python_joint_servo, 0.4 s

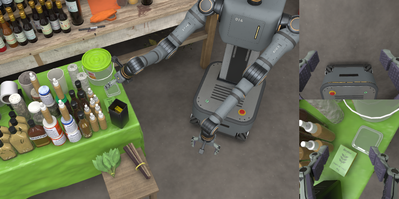R joints 41 29 80 -12 -110 90, 563 -535 722, 6 -58 -81, -92 29 -27, 75. L joints 60 -21 11 -11 -73 22, 604 -11 474, 0 0 -100, 0 -100 0, 106. Torso joints 414. Camera 1440 84 2056, -52 -25 -81, -40 92 -3
right.servo_j([0.715, 0.505, 1.404, -0.210, -1.917, 1.565])
right.gripper.move(0.075)
left.servo_j([1.048, -0.375, 0.197, -0.193, -1.276, 0.384])
left.gripper.move(0.106)
torso.move(0.414)

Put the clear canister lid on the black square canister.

right.servo_j([0.862, 0.555, 1.136, -0.053, -2.001, 1.741])
right.gripper.move(0.090)
left.servo_j([1.052, -0.374, 0.191, -0.191, -1.274, 0.385])
